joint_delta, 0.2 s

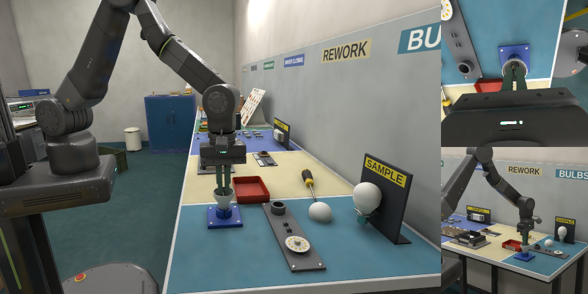R joints 33 49 81 0 50 71, 478 -346 891, 0 -1 -100, -97 24 0, 6. Torso joints 480. Camera 309 -865 1169, 29 91 -29, 95 -31 -2

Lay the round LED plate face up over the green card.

R501481488493523478526
